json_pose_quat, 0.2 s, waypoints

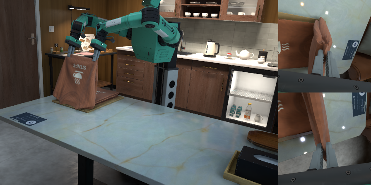R 688 -113 1081, 34 14 -93, 85 37 37, 8. L 600 93 1081, 33 15 -93, 85 38 36, 7. Base. Camera 1310 1507 1338, -58 -76 -28, -80 59 6
{"right": {"position": [0.688, -0.113, 1.081], "rotation": [0.103, 0.539, 0.822, 0.155], "gripper": 0.008}, "left": {"position": [0.600, 0.093, 1.081], "rotation": [0.098, 0.535, 0.825, 0.154], "gripper": 0.007}, "base": [0.000, 0.000, 0.000]}

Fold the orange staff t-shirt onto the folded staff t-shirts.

{"right": {"position": [0.664, -0.124, 1.067], "rotation": [0.103, 0.538, 0.821, 0.159], "gripper": 0.005}, "left": {"position": [0.576, 0.083, 1.067], "rotation": [0.098, 0.535, 0.824, 0.158], "gripper": 0.006}}
